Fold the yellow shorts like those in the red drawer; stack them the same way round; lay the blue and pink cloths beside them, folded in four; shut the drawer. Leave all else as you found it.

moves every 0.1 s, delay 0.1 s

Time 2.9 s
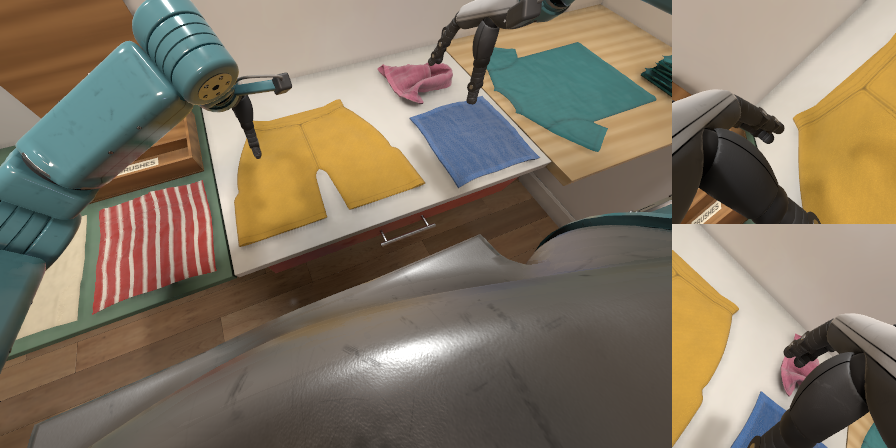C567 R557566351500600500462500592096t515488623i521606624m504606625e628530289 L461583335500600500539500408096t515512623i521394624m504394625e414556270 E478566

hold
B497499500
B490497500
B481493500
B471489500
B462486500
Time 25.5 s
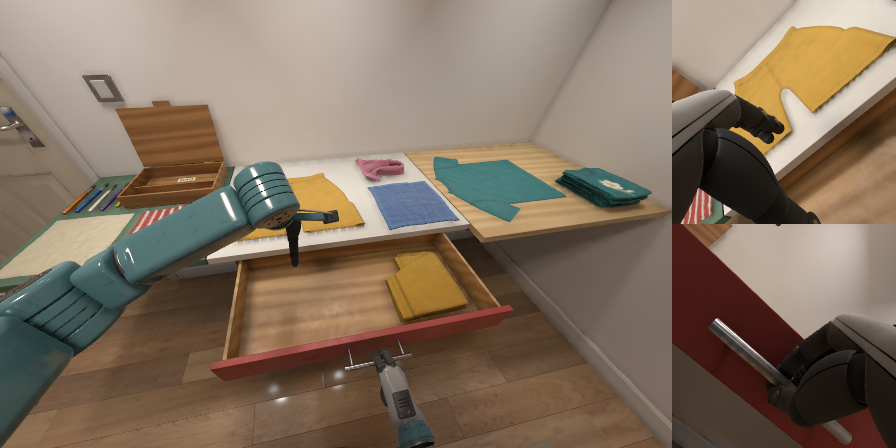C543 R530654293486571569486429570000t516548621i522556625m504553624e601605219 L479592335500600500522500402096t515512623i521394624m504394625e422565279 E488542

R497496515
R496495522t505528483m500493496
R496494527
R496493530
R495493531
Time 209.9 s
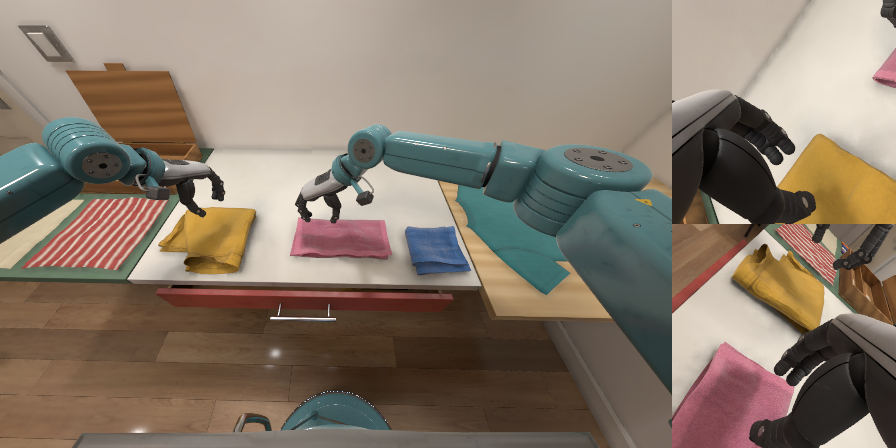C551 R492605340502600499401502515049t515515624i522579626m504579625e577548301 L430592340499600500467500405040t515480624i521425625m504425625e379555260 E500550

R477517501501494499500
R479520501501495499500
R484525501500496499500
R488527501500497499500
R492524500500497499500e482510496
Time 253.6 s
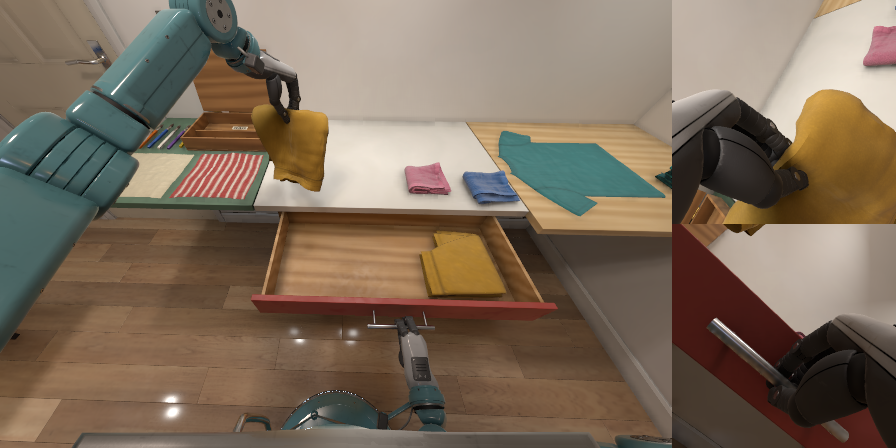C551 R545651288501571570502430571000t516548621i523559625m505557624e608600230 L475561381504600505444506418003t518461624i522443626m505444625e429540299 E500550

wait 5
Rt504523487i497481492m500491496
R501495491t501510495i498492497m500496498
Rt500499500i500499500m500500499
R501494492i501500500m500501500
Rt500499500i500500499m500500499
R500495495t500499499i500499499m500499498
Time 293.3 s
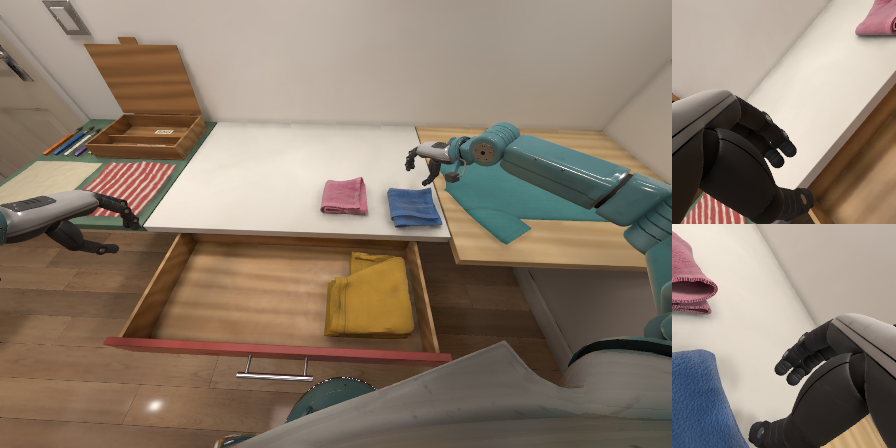C553 R563609378497598517443484580050t515514624i521579626m504580625e619558291 L405584306505599516474517405034t515477624i521429626m504429626e372546208 E483552

R487502484490476490500
R485499483491474492500
R484495483492474495500e488497513
R485493484494474497500e489495512
R486491485495476498500e490495511
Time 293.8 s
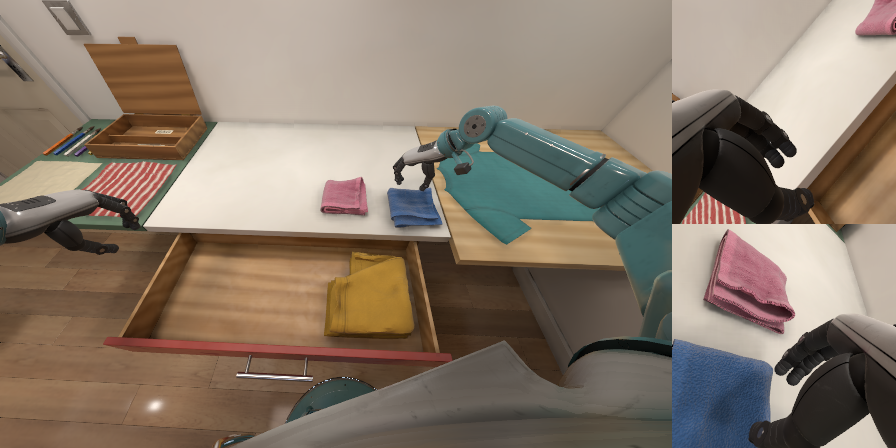C553 R556609369508600503413506548050t515514624i521579626m504580625e613558298 L405584306505599516474517405034t515477624i521429626m504429626e372546207 E483552

R487490486496477500500e490497510
R488490489497480501500e491497509
R490490490498482502500e493497507
R491492491498485502500e494497506
R493493494499489501500
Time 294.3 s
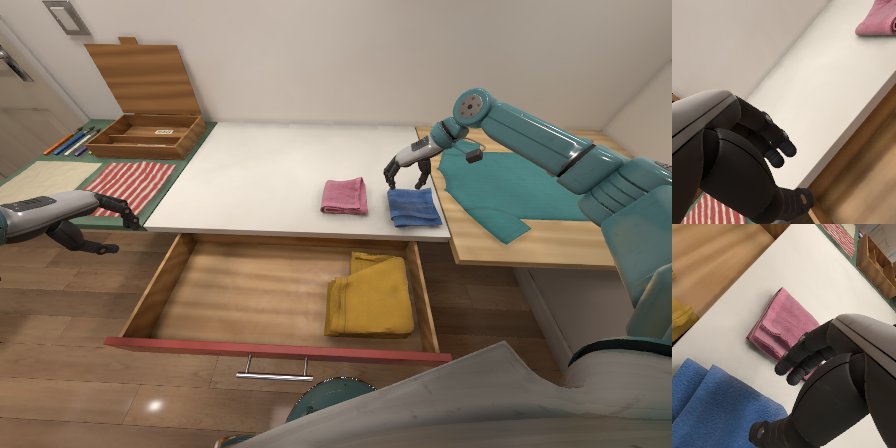C553 R550604363507600500401507512050t515514624i521579626m504580625e608556302 L405584306505599516474517405034t515477624i521429626m504429626e372546208 E483552

R496495496499492501500
R498497497500495501500
hold
hold
hold
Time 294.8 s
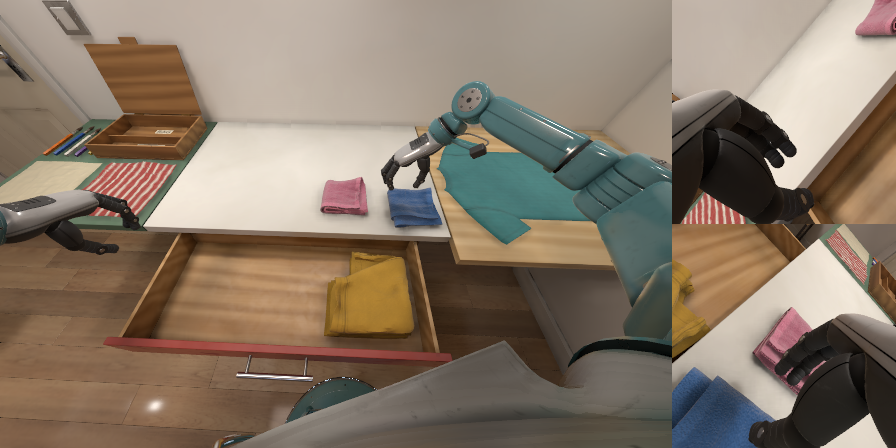C553 R549602361505600500400505502050t515514624i521579626m504580625e607555304 L405584306505599516474517405034t515477624i521429626m504429626e372546208 E483552

R500506500
R499512500
R499518501
R499523501
R499526500
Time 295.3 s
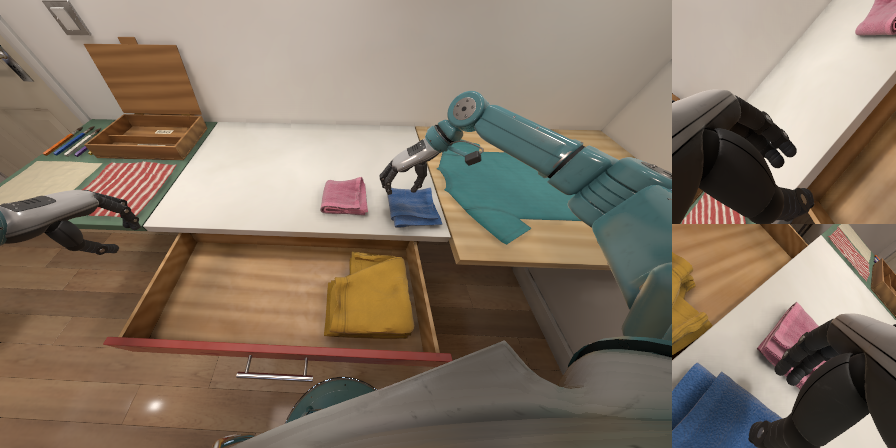C553 R548607361505600500400505502050t515514624i521579626m504580625e607557304 L405584306505599516474517405034t515477624i521429626m504429626e372546208 E483552

R499526500
R499523501
R499520501
R499514500
R499510500499501500500
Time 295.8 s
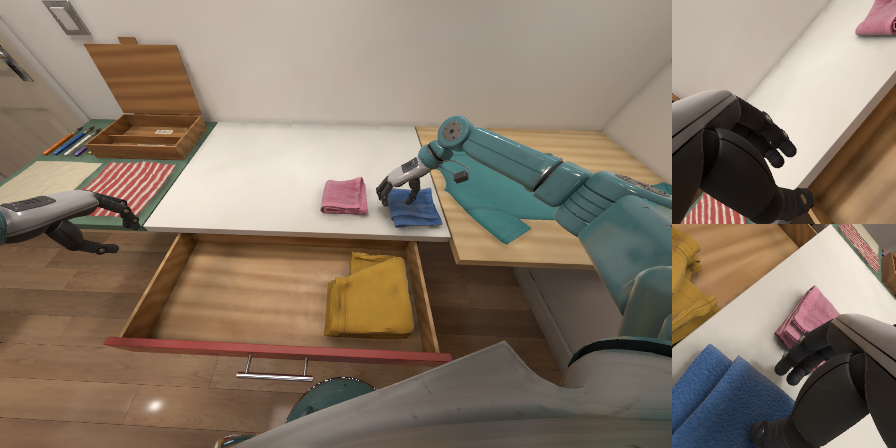C553 R548619361505600500400505502050t515514624i521579626m504580625e604562303 L405584306505599516474517405034t515477624i521429626m504429626e372546208 E483552

R500505500
R500502500500500500500
hold
hold
R500502500
R500504500
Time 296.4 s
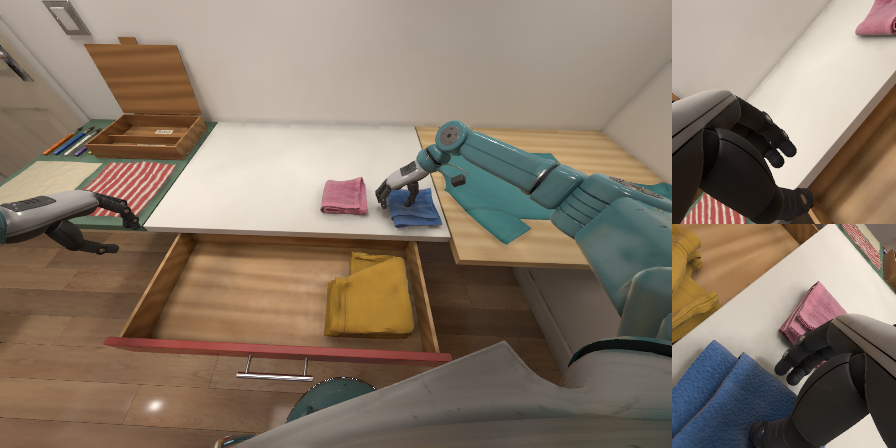C553 R548621361505600500400505502050t515514624i521579626m504580625e604563303 L405584306505599516474517405034t515477624i521429626m504429626e372546208 E483552

R500505500
R501506500t501500501
R501505500
R501505500
hold
hold
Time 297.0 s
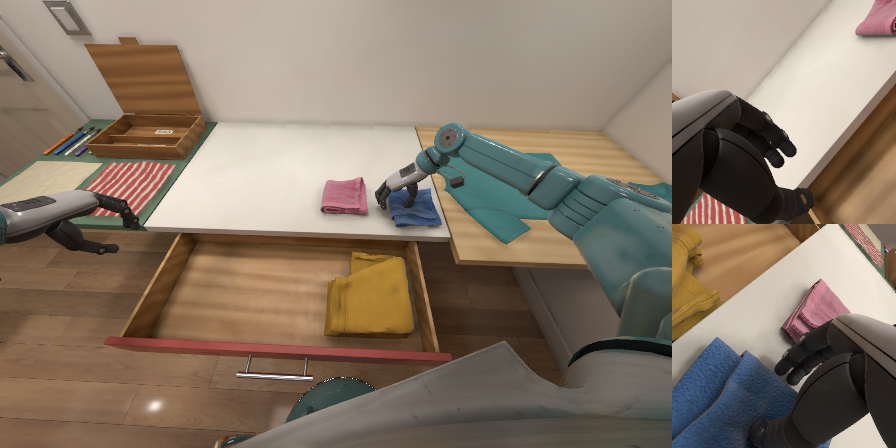C553 R548622362506600500400506502050t515514625i521579626m504580625e603564303 L405584306505599516474517405034t515477624i521429626m504429626e373546208 E483552

R501506499
hold
hold
Rt501500499
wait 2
R501505500499500500500t501501500
R500505500499500498500
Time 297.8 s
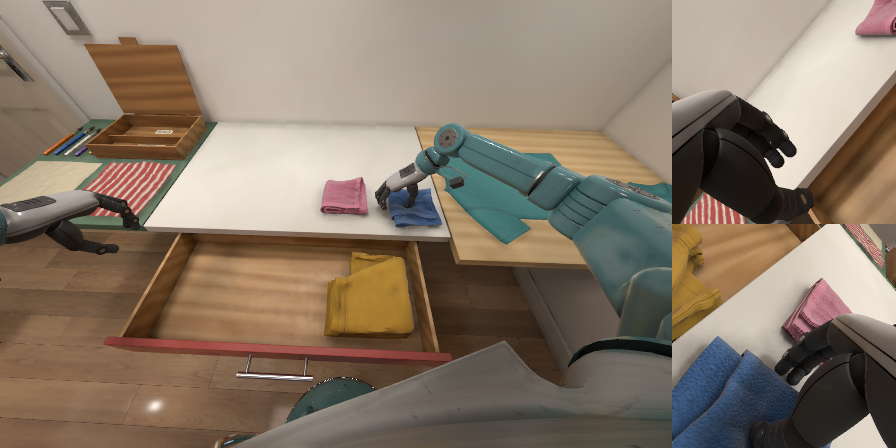C553 R548623362506600500400506502050t515514624i521579626m504580625e603564303 L405584306505599516474517405034t515477624i521429626m504429626e373546208 E483552

R500505499500500498500t500501501i500499500
R501504499500500499500t500507500i500495500m500498500
Rt500502501i500498500
R502504500500500500500i500499500
R502504500500500499500t501511499i500493499m500496500
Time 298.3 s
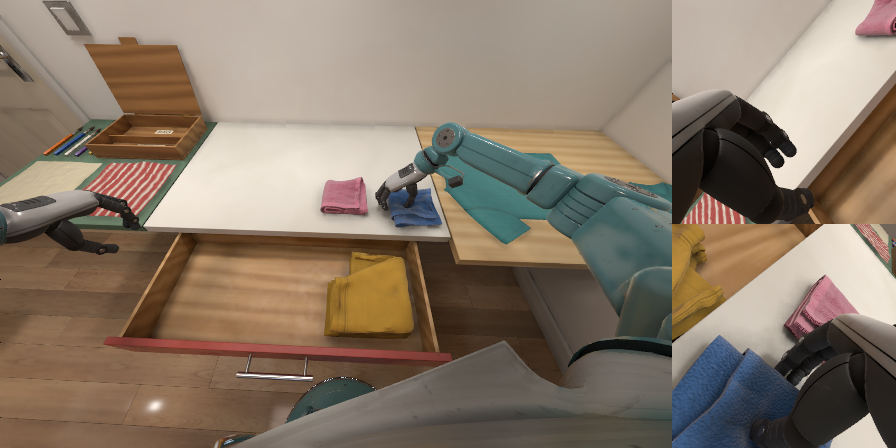C553 R548623362509600500400509502046t515516624i521576626m504578625e603564304 L405584306505599516474517405034t515477624i521429626m504429626e372546208 E483552

Rt500502500i500497500m500498500
R502505499t500504500i500495500m500495500
R501504499499500500500t500498500i500497500m500495500
R502504499499500499500i500495500
R502505500i500496500m500495500
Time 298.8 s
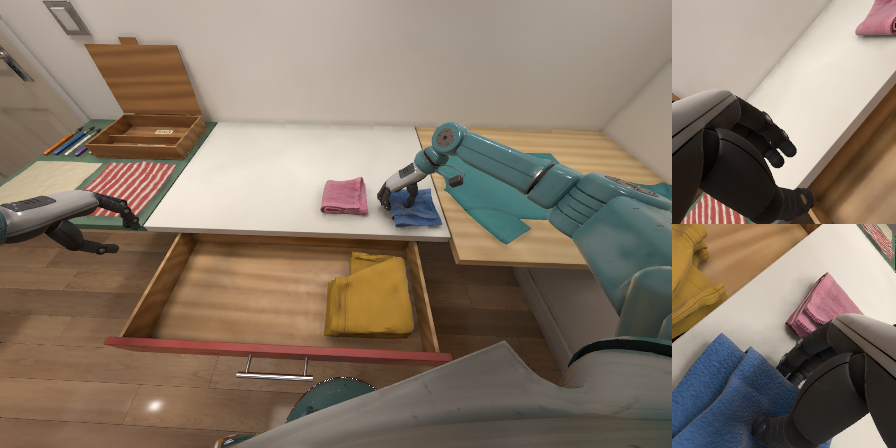C553 R549623362511599500401511503038t515519624i521570625m504572625e603563304 L405584306505599516474517405034t515477624i521429626m504429626e373546208 E483552

R503505500500500499500i500495500m500495500
R503504500500500498500m500495500
R503504499i500495500m500495500
R502505499499500498500m500495500
R503505499499500498500i500495500m500495500
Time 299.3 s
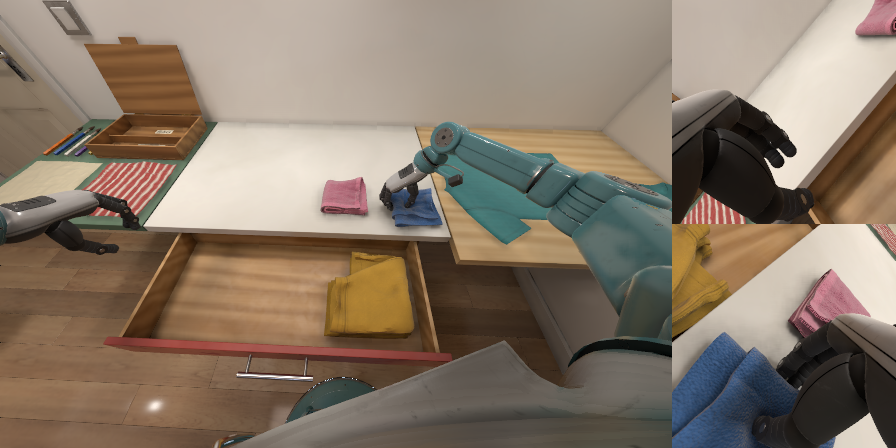C553 R549623361514599500401514502030t515519624i521564625m504565625e603563304 L405584306505599516474517405034t515477624i521429626m504429626e373546208 E483552

R503504500500500498500t500504500i500497499m500499499
R503504500500500498500t502520497i499488496m500495498
R503504500t503534490i499480492m500490496
R502504500t504538486i499478490m501488495
R501505499t504533486i499481491m501489496
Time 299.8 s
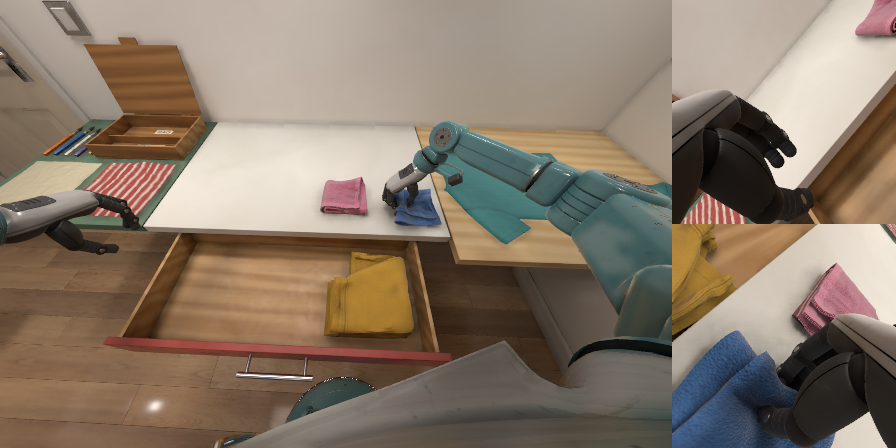C553 R551623362518598500402518503010t516530623i521553623m504556623e602563305 L405584306505599516474517405034t515477624i521429626m504429626e372546208 E483552

Rt504532486i499481491m500491497
R500504499t504533486i499479491m500491497
Rt504534485i498478490m500490496
Rt504535484i499477489m501489496
Rt504536483i498476488m501488495
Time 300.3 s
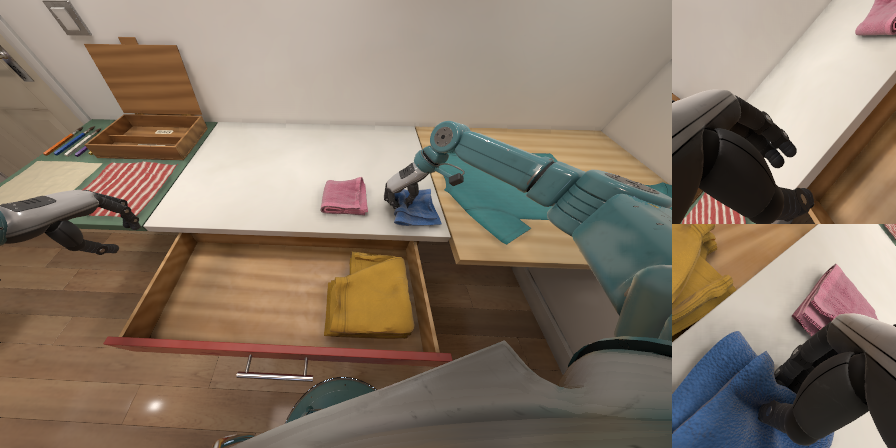C553 R551623362517598500402517502007t516531623i521552624m504553623e603563305 L405584306505599516474517405034t515477624i521429626m504429626e373546208 E483552

Rt504537483i498475488m500488495
Rm499488494
R501500500t504539482i497475487m500487494
R503498500i498474486
R505497500500500501500t504539482i497473486
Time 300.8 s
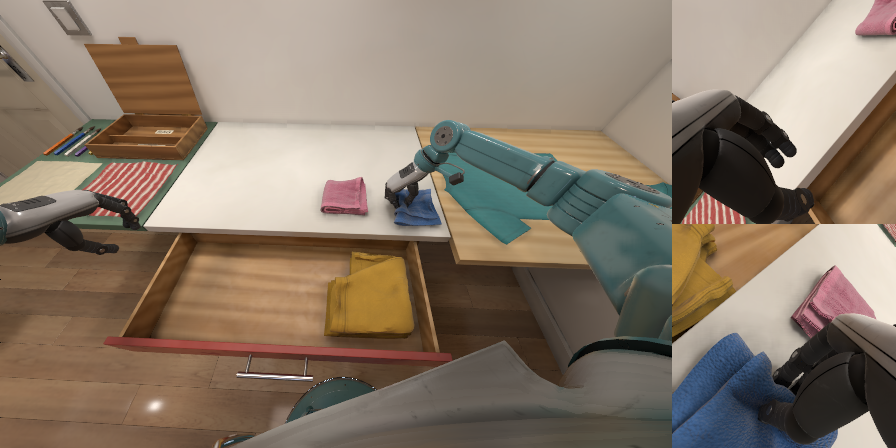C553 R551622361517598499402517502005t516531623i521551625m502551624e603562305 L405584306505599516474517405034t515477624i521429626m504429626e373546208 E483552

R507490499500500502500t504539481m503487493
R507482499500499503500t504540481i497472485m503486493
R506477500500499503500
R505477500500500503500i496472485m502485493
R504476499500500503500t504541480i496471484m502485492
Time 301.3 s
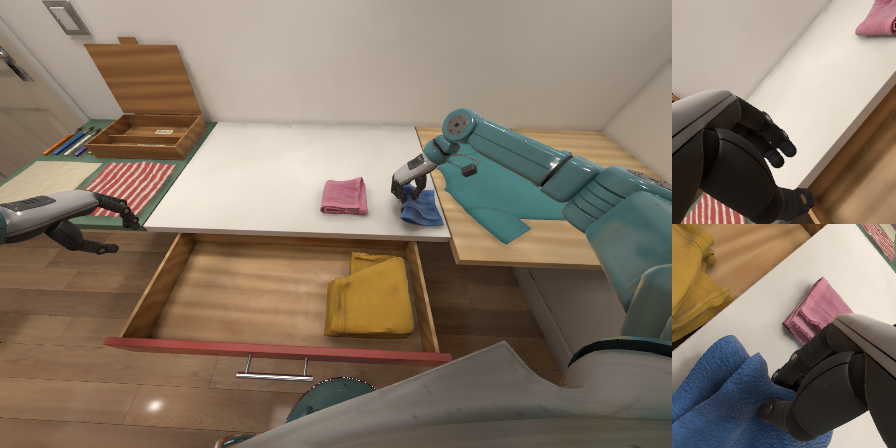C553 R554615361513599500401513502005t516532624i521551626m503551625e606560303 L405584306505599516474517405034t515477624i521429626m504429626e372546208 E483552

R503476498500500503500
R503476498500500504500m502484491
R503477498499500504500m501484491
R502477498500500503500
R501478497500500503500
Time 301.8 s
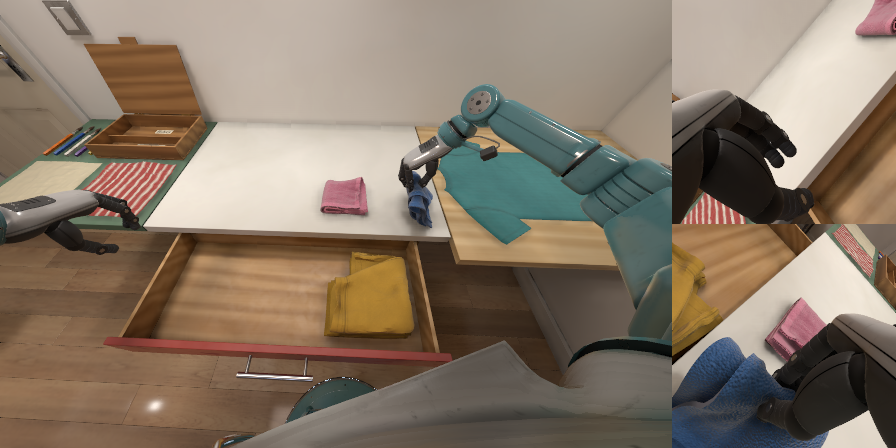C553 R555602360507600499400507502004t517532624i522551626m505551626e609556302 L405584306505599516474517405034t515477624i521429626m504429626e372546208 E483552

R499480495500500503500
R497481494500500503500
R493482491499500502500
R491483488499500502500
R490485487500500502500
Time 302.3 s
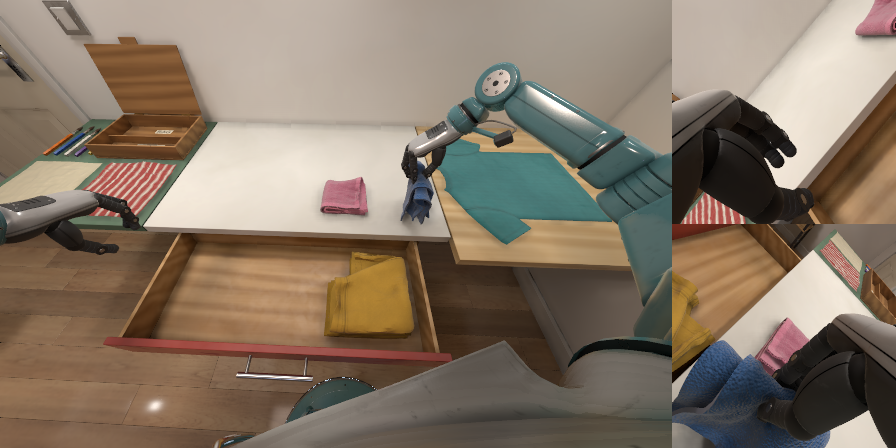C553 R553592357503600499400503502004t517532624i522551626m505551626e612553300 L405584306505599516474517405034t515477624i521429626m504429626e372546208 E483552

R491488489500500502500e506494496
R492491491500500502500
R494494494
R497497496t504541480
R499499499
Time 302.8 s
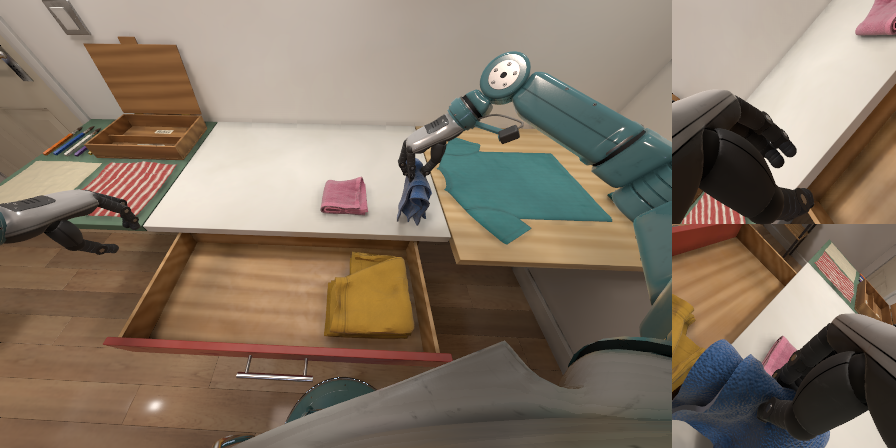C553 R549587352500600500400500502004t517532624i522551626m505551626e614551299 L405584306505599516474517405034t515477624i521429626m504429626e372546208 E483552

hold
hold
hold
hold
hold
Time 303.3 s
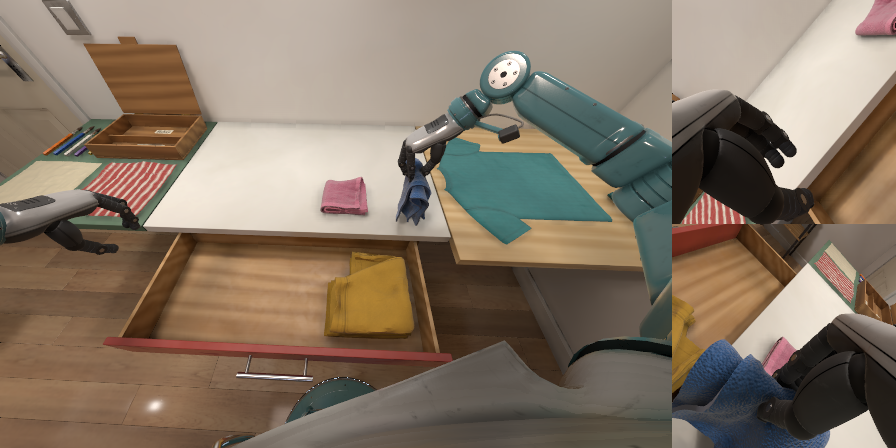C553 R549587352500600500400500502004t517532624i522551626m505551627e614551299 L405584306505599516474517405034t515477624i521429626m504429626e372546207 E483552

hold
hold
hold
hold
hold
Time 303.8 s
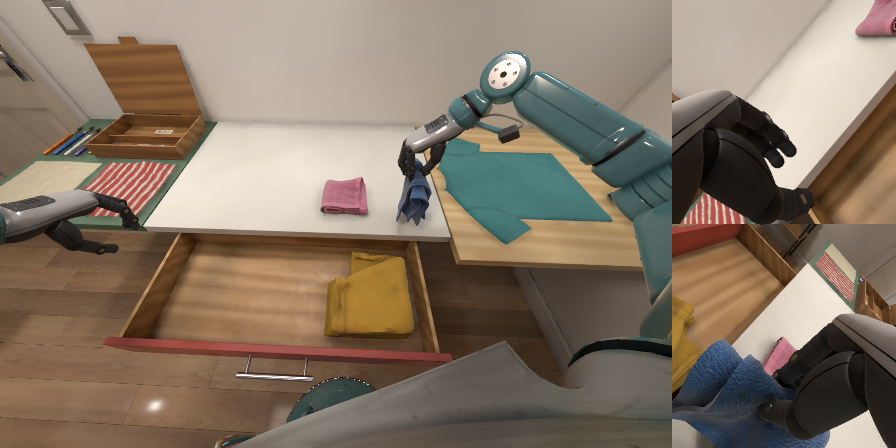C553 R549587352500600500400500502004t517532624i522551626m505551627e614551299 L405584306505599516474517405034t515477624i521429626m504429626e372546207 E483552

hold
R495500495
R489500490
R482500484
R478500480500500501500
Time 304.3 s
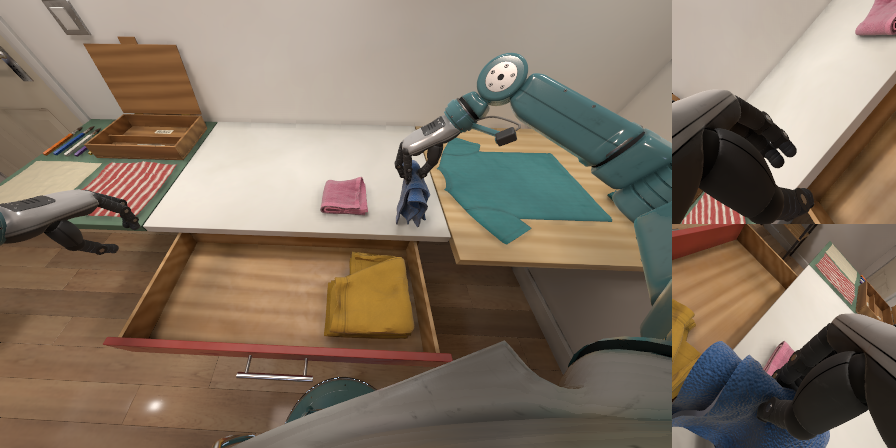C553 R546587349500600500400500502004t517532624i522551626m505551627e614551298 L405584306505599516474517405034t515477624i521429626m504429626e372546207 E483552

R476501478
R475501478
R475501480
R475501481
R476501482
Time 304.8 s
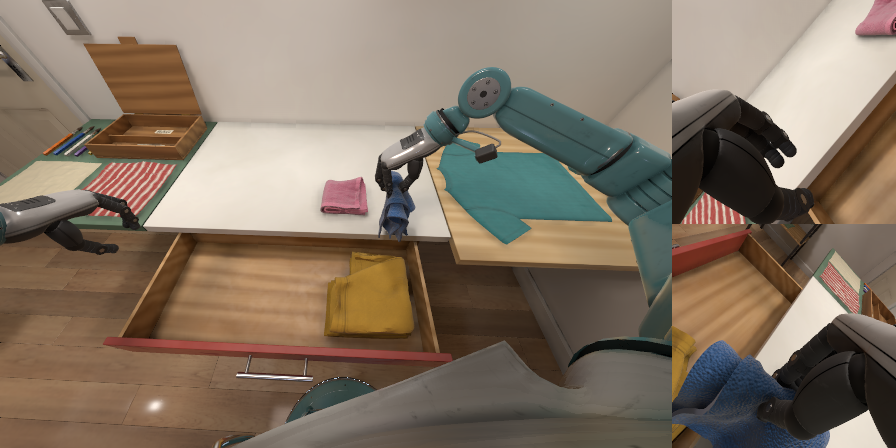C553 R533587338500600500400500502004t517532624i522551626m505551627e614552299 L405584306505599516474517405034t515477624i521429626m504429626e372546207 E483552

R476501483
R476501484
R476502485e490501508
R475505485
R474507486
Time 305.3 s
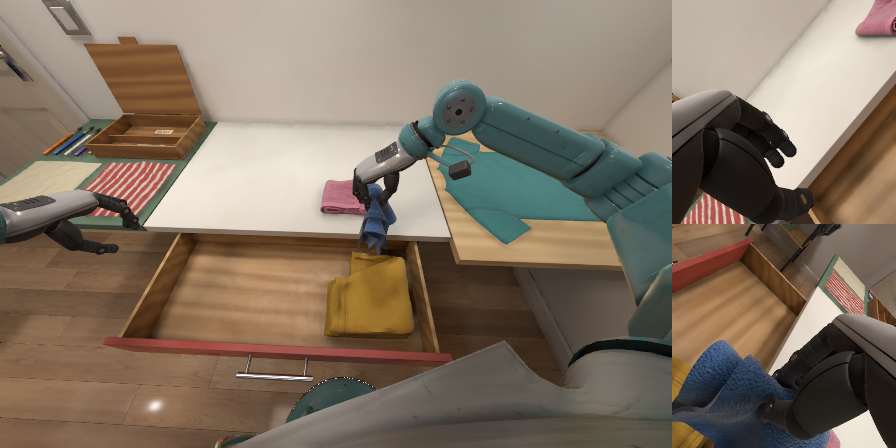C553 R521588330500600500400500502004t517532624i522551626m505551627e609554302 L405584306505599516474517405034t515477624i521429626m504429626e372546208 E483552

R473512486
R473516486
R474519487
R476520489
R478522491
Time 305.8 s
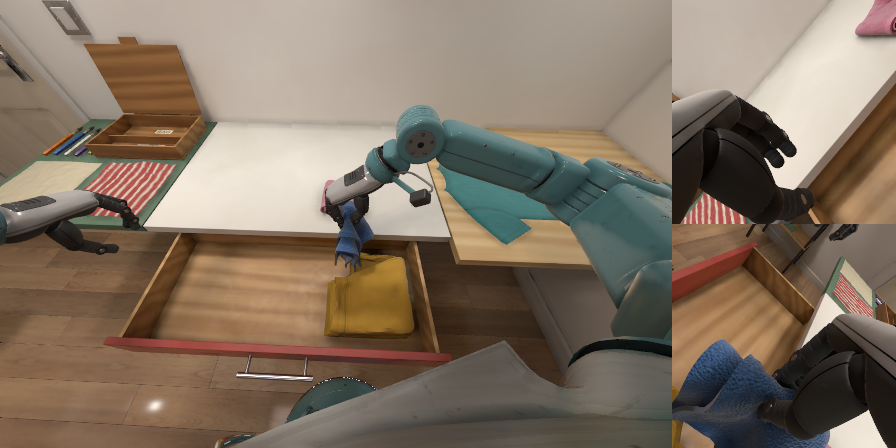C553 R507596322500600500400500502004t517532624i522551626m505551627e601559307 L405584306505599516474517405034t515477624i521429626m504429626e372546208 E483552

R481523493
R484523495
R488525497
R490527499
R492528499
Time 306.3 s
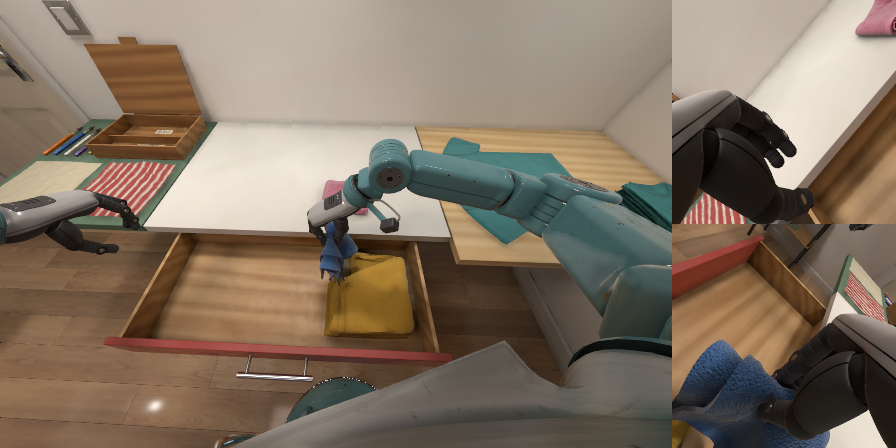C553 R499608319500600499400500502004t517532624i522551626m505551627e593567308 L405584306505599516474517405034t515477624i521429626m504429626e373546208 E483552

R493526500
R495524500
R498519500
R499514500
R499511500
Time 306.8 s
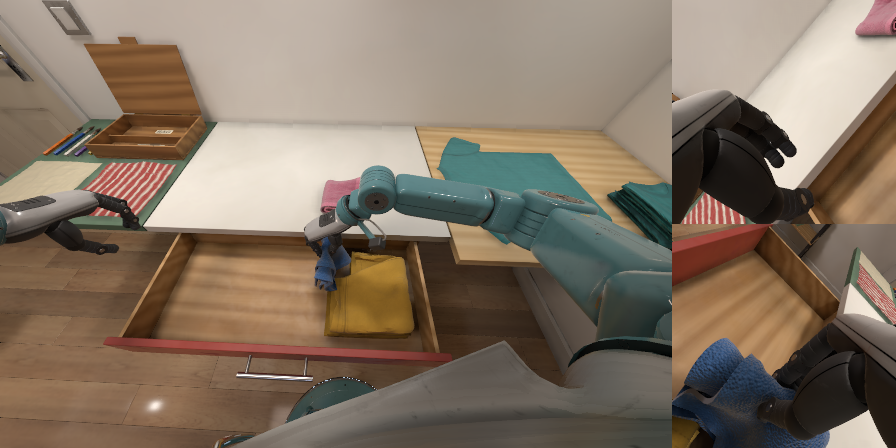C553 R496620319500600500400500502004t517532624i522551626m505551627e590573306 L405584306505599516474517405034t515477624i521429626m504429626e372546208 E483552

R498511500500500499500
R496513501500500498500
R494516501500500497500
R492515502500500497500
R491512502501500497500
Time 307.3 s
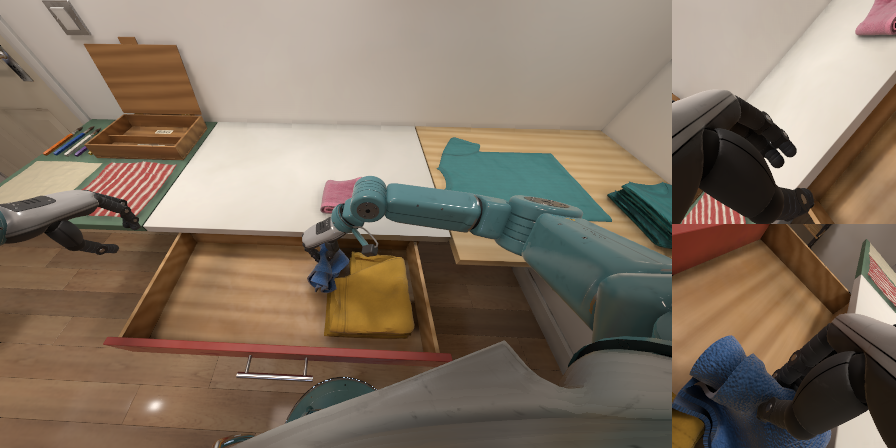C553 R494628320503600499400503502004t517532624i522551626m505551627e587576306 L405584306505599516474517405034t515477624i521429626m504429626e372546208 E483552

R489508502501500497500
R487506502500500497500e484499506
R484504503
R483503504500500498500
R482503504500500497500i495471484
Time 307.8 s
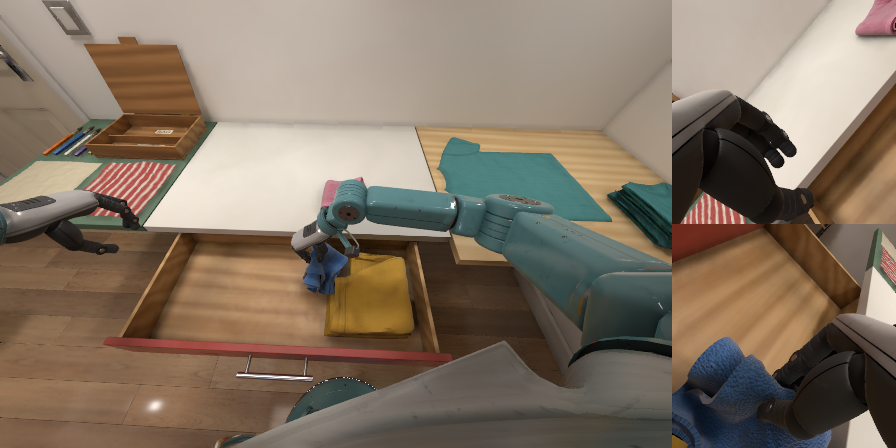C553 R488631321508600500400508502004t517532624i522551626m505551626e579577308 L405584306504599516474517405034t515477624i521429626m504429626e373546208 E483552

R481503504500500497500
R482504503500500498500
R484505503500500498500
R485507503500500498500t504542479
R485508503500500498500
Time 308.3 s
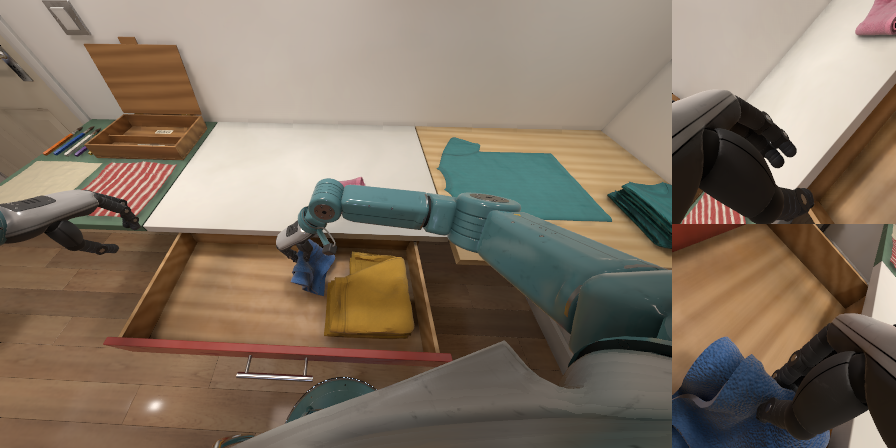C553 R479634323512599499401512502005t517531624i522551626m505551626e567577309 L405584306504599516474517405034t515477624i521429626m504429626e372546208 E483552

R486509503500500498500
R486510503
R488510503501500499500
R490509502501500498500
R493507502
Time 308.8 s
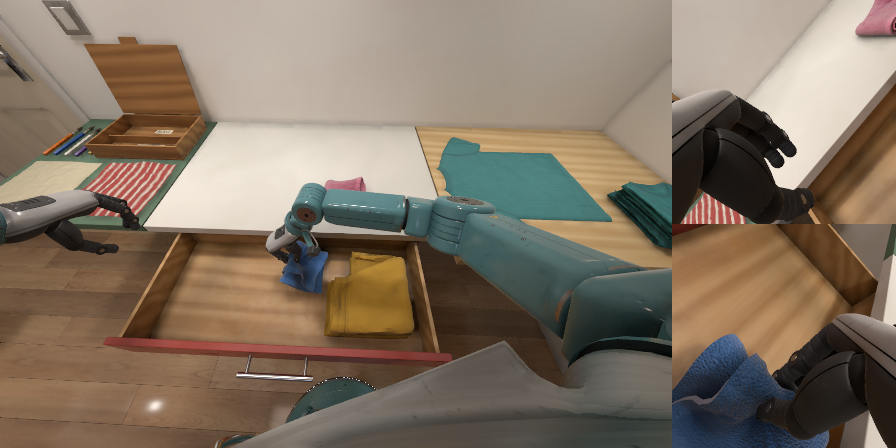C553 R472639324516599500401516502004t517531624i522550626m505551626e558578309 L405584306505599516474517405034t515477624i521429626m504429626e373546208 E483552

R495505501
hold
R499501500
Rm501483490
hold
hold
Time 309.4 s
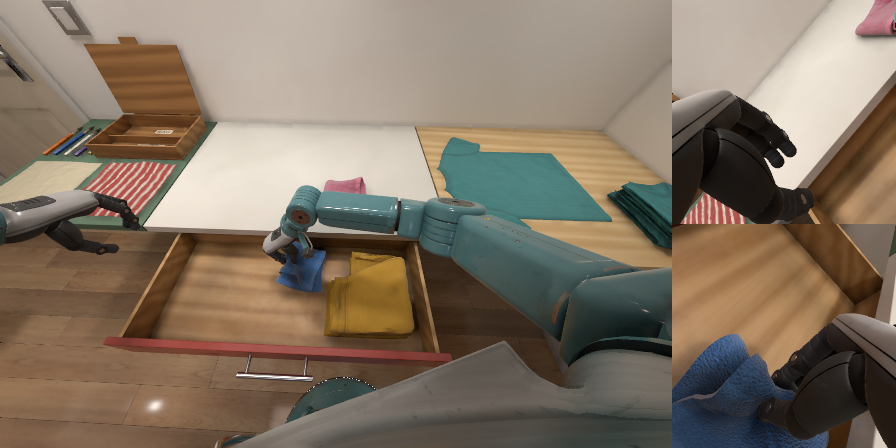C553 R470640325517599500401517502004t517531624i522550626m504551626e554579308 L405584306505599516474517405034t515477624i521429626m504429626e372546208 E483552

hold
Rm502484491
hold
hold
Rt504543479
hold
hold
Rm502483490
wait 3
R498502500
R495504501
R493507501499500499500
R491509501
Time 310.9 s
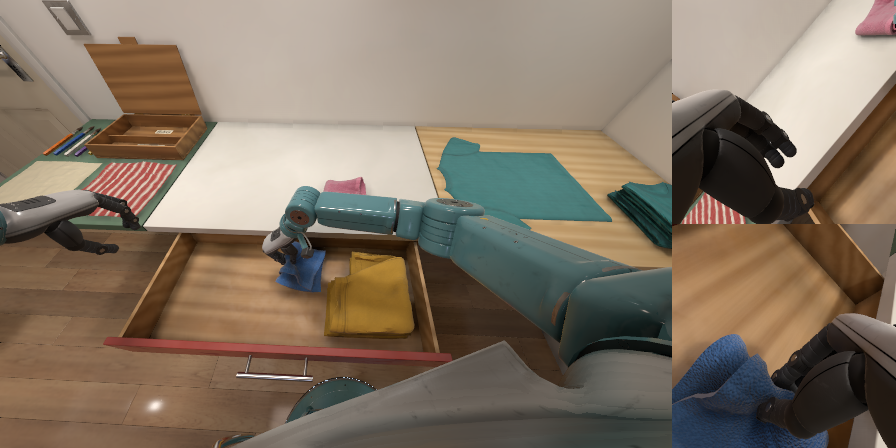C553 R469641325517599500401517502004t517532625i522551626m504550627e553579308 L405584306505599516474517405034t515477624i521429626m504429626e372546208 E483552

R491510501
R492511501
R495512501
R496512500501500500500
R497511500
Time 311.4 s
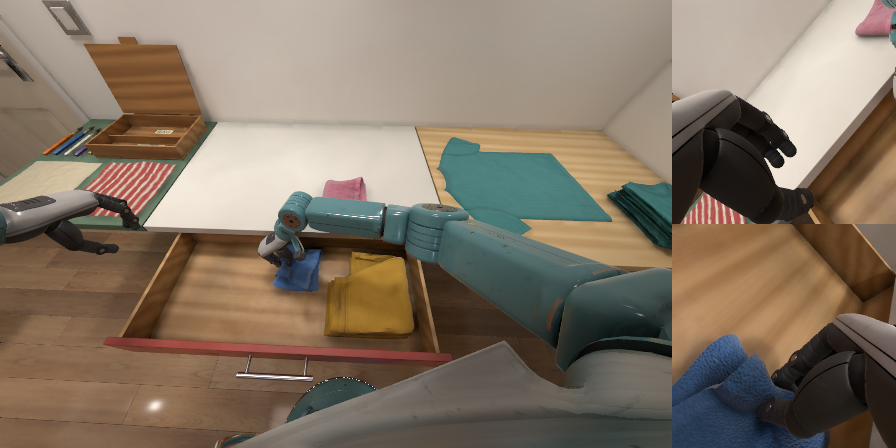C553 R465647325518598499402518501004t517532625i522551626m504550627e547580306 L405584306505599516474517405034t515477624i521429626m504429626e372546208 E483552

R497510500
R498508500
R500506500
R501505500
hold
